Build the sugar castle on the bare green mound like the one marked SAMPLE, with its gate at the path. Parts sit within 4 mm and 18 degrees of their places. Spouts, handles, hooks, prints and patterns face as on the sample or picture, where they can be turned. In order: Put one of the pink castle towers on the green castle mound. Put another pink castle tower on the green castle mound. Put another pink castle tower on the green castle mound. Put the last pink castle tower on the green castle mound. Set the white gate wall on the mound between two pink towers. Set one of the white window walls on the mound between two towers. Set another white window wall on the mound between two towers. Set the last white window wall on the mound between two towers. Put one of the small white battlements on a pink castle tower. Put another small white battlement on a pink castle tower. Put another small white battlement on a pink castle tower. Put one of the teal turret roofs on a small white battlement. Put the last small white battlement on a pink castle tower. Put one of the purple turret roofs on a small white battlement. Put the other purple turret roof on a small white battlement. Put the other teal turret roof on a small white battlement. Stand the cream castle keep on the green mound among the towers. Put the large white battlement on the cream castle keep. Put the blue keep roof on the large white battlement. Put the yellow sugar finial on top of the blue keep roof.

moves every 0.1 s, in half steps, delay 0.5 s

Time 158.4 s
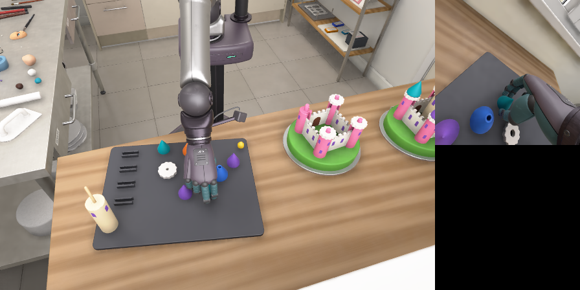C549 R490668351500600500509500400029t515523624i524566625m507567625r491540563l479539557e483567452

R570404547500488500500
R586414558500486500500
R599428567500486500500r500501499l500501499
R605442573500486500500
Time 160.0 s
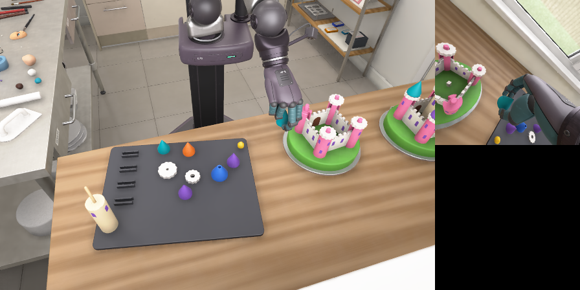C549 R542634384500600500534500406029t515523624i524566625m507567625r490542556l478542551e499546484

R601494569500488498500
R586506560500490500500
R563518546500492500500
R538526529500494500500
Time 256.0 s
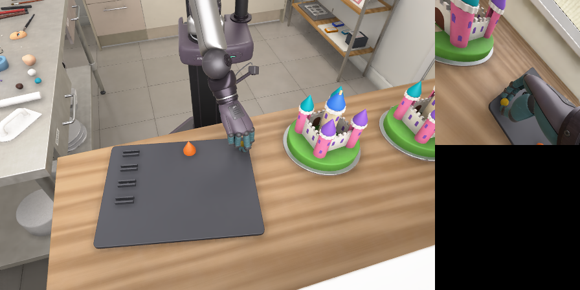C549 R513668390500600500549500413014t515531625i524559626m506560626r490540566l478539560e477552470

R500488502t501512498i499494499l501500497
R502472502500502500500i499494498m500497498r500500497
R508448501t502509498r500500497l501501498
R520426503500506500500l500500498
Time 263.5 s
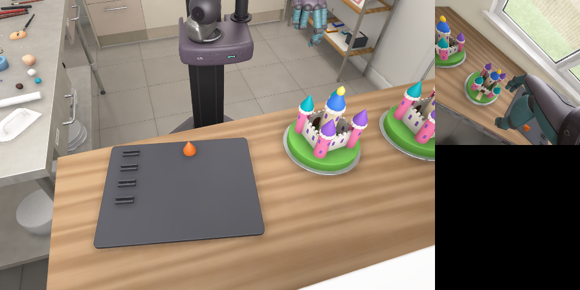C549 R552601424500600500530500405070t515504624i523589625m507589626r490540566l479539559e483539517

hold
hold
hold
hold
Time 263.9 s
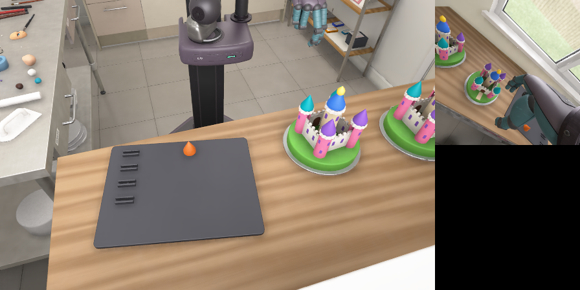C549 R552601424500600500530500405070t515504624i523589625m507589626r490540566l479539559e483539517

hold
hold
hold
hold
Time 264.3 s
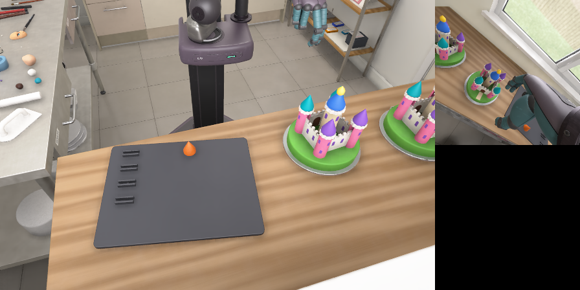C549 R552601424500600500530500405070t515504624i523589625m507589626r490540566l479539559e483539517

done
